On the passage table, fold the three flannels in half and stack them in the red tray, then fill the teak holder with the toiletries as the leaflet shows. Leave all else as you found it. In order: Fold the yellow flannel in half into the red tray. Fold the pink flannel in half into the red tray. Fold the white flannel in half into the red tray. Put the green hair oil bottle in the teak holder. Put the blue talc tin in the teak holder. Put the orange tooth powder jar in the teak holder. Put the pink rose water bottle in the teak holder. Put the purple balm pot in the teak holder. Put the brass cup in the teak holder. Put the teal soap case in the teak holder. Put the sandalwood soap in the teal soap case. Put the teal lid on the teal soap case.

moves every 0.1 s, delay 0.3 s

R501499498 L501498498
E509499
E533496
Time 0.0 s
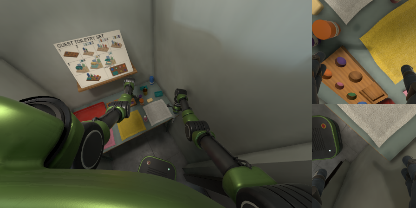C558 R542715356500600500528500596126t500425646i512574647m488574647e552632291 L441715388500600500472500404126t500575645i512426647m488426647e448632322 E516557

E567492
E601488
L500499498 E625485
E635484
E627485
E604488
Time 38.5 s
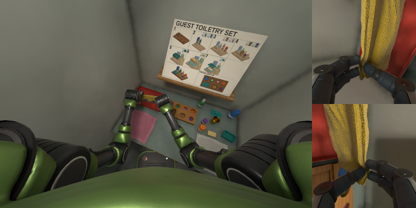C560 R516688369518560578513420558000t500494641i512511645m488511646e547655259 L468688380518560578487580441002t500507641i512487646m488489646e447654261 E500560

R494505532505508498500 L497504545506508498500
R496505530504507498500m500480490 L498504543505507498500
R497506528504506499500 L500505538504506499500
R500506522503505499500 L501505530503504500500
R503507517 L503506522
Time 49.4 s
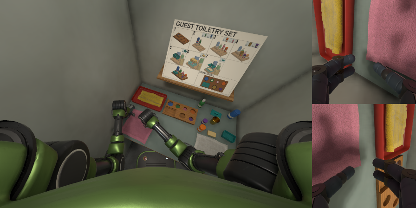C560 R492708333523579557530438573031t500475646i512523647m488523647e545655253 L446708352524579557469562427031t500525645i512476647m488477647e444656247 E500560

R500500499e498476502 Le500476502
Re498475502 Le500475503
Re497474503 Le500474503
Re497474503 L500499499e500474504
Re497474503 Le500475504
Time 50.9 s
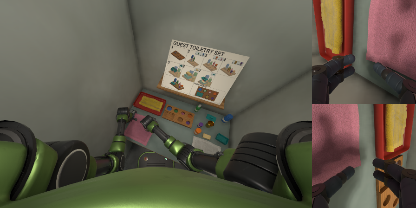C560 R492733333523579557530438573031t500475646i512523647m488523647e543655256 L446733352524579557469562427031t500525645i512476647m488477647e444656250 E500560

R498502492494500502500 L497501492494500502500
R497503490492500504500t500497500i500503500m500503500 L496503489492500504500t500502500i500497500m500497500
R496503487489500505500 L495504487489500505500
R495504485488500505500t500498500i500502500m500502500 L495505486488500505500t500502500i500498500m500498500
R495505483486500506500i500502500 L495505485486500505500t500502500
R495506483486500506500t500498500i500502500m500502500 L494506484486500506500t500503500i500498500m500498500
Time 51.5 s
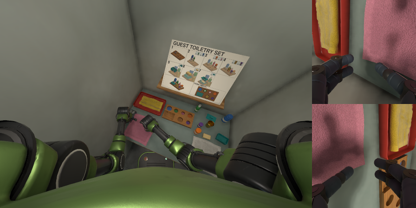C560 R491733331522582552531443576036t500473646i512526647m488526647e543655256 L445733350522582552468557424037t500528645i512473647m488474647e444656251 E500560

R496507484486501506500 L495506485486500506500
R496506486487500505500t500498500i500502500m500502500 L495506486486500506500t500502500i500498500m500498500
R497507487487500505500 L497506489487500505500
R497507489487500505500t500498500i500502500m500502500 L497506491487500505500t500502500i500498500m500498500
R497508490487500506500 L497508491487500505500t500501500
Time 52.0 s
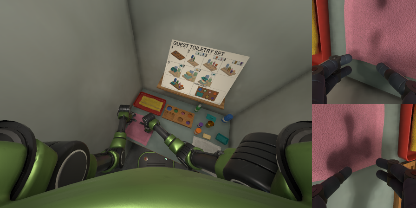C560 R489736324514593535536462585042t500470646i512529647m488529647e543654258 L443736343515593535464538415042t500531646i512471647m488471647e444655255 E500560

R497509490487500506500t500498500i500502500m500502500 L497509491487500506500t500502500i500498500m500498500
R498509490487500506500 L498509491487500506500t500501500
R498508491488500505500t500498500i500502500m500502500 L499508492488500505500t500502500i500498500m500498500
R499506493490500504500 L499506494491500504500t500501500
R500505494493500503500 L499504496493500503500
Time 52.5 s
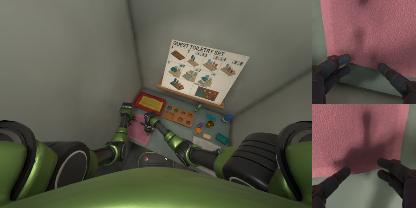C560 R487740319507598516538482591046t500468646i512531647m488531647e541653262 L441740339507598516462518409046t500533645i512469647m488469647e444654264 E500560

L500502497
hold
R500500499
hold
hold
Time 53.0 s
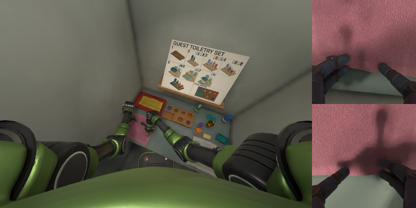C560 R486743316501600503539497592050t500466646i512533647m488533647e539652266 L440743336501600503461503408049t500534645i512467647m488467647e445652272 E500560

R500501499 L500502499
R500504499 L500504498
R500507498 L500507498
R499509498 L501509498
R499508498 L501509498
R500507499 L501507498
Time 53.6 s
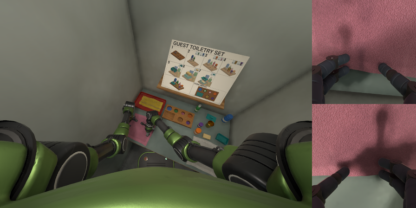C560 R486744316501600503539497592050t500466646i512533647m488533647e538652266 L440744336501600502461503408049t500534645i512467647m488467647e445652272 E500560

R501506499 L500505499
R501505499 L500504499
R501504499 L500503499
L501502499
hold
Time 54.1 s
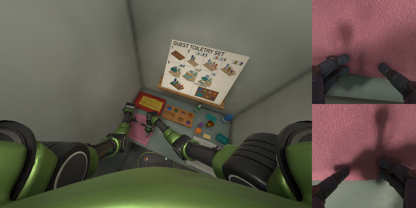C560 R486747315501600503539497592050t500466646i512533647m488533647e537651268 L440747336501600502461503408049t500534645i512467647m488467647e445651273 E500560

Li500500499
hold
Lm500500499
Rt500500499 L500502499
hold
Lm500499500
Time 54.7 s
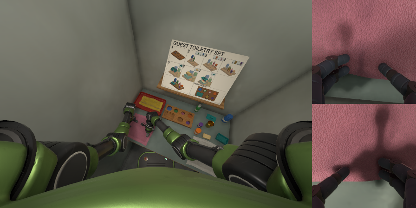C560 R485748316501600503539497592050t500466646i512533647m488533647e537651269 L440748336501600502461502408050t500534645i512467646m488467646e445651275 E500560

Rt500502501i500498500m500498500 Lt500498500i500502500m500502500
Rt500506499i500495499m500495499 Lt500493499i500505500m500505500
Rt500513498i500489498m500490498 Lt500485497i500511499m500511499
Rt500518496i500485497m500485497 Lt500479494i500515497m500515497
Rt500514497 Lt500484496
R500501499t500507499i500493499m500492499 Lt500493499i500508499m500507499
Rt500501501i500497501 Lt500501502i500503501m500502501
Rt500499502i500499501m500499501 Lt500503502i500500501m500500501
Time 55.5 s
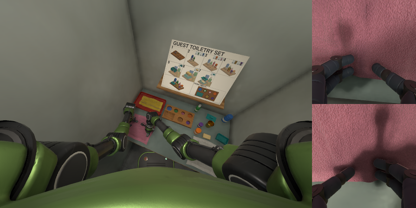C560 R486748316501600503539497592027t500479643i512523645m488524645e537651269 L440748336501600502461503408024t500519642i512477645m488478645e445651275 E500560

Rt500495502i500503501m500503501 Lt500507503i500496502m500496502
Rt500490502i500507501m500507501 Lt500511503i500492502m500492502
Rt500489502i500509501m500508501 Lt500512503i500491502m500491502
Rt500490502i500509502m500508502 Lt500512502i500490501m500491501
Rt500491502i500508502m500508502 Lt500511502i500491501m500492501
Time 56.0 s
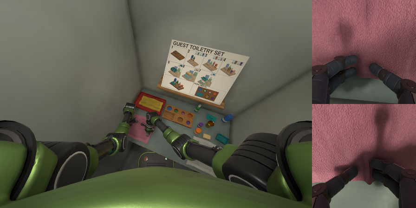C560 R485748316501600503539497592022t500481644i512520645m488520645e537651269 L440748336501600503461503408020t500517643i512481645m488481645e445651274 E500560

Rt500491501i500507501 Lt500510502i500492501m500492501
Ri500507501m500507501 Lt500510502
Rt500495501i500503501m500504501 Lt500501500i500501500m500501500
Rt500502500i500498500m500499500 L500501498t500495499i500506499m500506499
Rt500510498i500492499m500493499 Lt500491498i500509498m500509498
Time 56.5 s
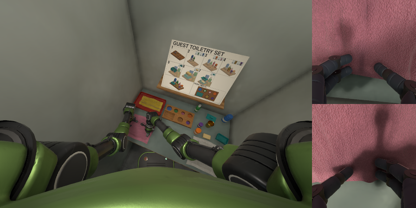C560 R485748316501600503539497592038t500472645i512527646m488527646e536651269 L440748336501600503461503408038t500526645i512471647m488471646e445651275 E500560

Rt500516496i500487497m500488498 Lt500489497i500511498m500510498
Rt500523492i500481495m500482495 Lt500485495i500513497m500513497
Rt500520492i500482494m500481494 Lt500489497
Rt500510497i500489497m500488497 Lt500496500i500506499m500506499
Rt500500503i500497501m500497501 Lt500502502i500501501m500501501
Rt500498503i500499501m500500501 Lt500504502
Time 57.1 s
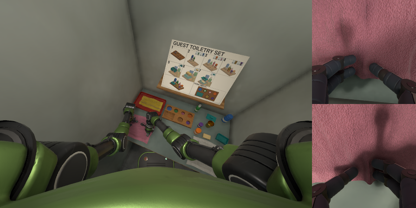C560 R485748316501600503539497592023t500481643i512521645m488522645e537651269 L440748336501600502461503408022t500517643i512478645m488478645e445651275 E500560

Rt500493504i500503502m500504502 Lt500507503i500497502m500497502
Rt500488504i500508502m500509502 Lt500509503i500495502m500494502
Rt500487504i500509503m500510503 Lt500509503i500494502m500494502
Rt500488503i500509502m500510503 Lt500509503i500494502m500494502
Rt500489503i500508502m500509503 Lt500509502i500494501m500494501
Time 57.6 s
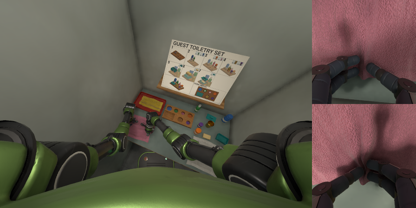C560 R485748316501600503539497592005t500490642i512513644m488512644e537651269 L440748336501600502461503408012t500513643i512484645m488485645e445651274 E500560

Rt500490503i500508502m500508502 Li500495501m500494501
Rt500490503 Lt500508502i500495501m500495501
Rt500499501i500499500m500499500 Lt500499500i500501500m500501500
Rt500505499i500494499m500494499 Lt500493499i500506499m500506499
Rt500510496i500491497m500491497 Lt500488496i500511497m500510497
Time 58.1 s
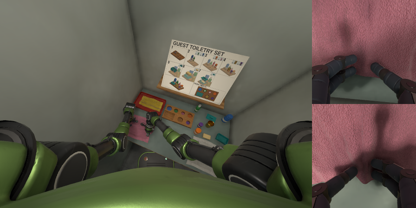C560 R485748316501600503539497592023t500480645i512521646m488520646e536651269 L440748336501600502461503408024t500521645i512479646m488479646e445651275 E500560

Rt500510496i500490497m500490497 Lt500486495i500512497m500512497
Rt500515494i500488496m500488496 Lt500484493i500513495m500513496
Rt500511496i500490497m500490497 Lt500491497i500509497m500508498
Rt500511496i500490497m500489497 Lt500495499
Rt500511496i500489497m500490497 Li500506499
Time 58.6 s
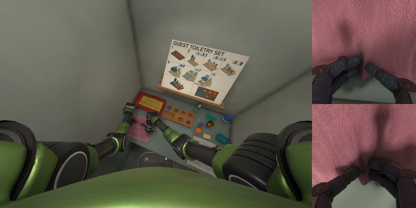C560 R485748316501600503539497592009t500488642i512514644m488514644e537651269 L440748336501600502461503408005t500509641i512487644m488488644e445651275 E500560

Rt500510496i500490497 Lt500496499m500505499
Rt500512495i500488496m500489496 Lt500494498i500508498m500507498
Lt500490496i500511496m500510497
Rt500515492i500485494m500486494 Lt500486493i500513494m500512495
Rt500519490i500482492m500483493 Lt500481490i500518492m500517493
Rt500519489m500483492 Lt500481489m500517492
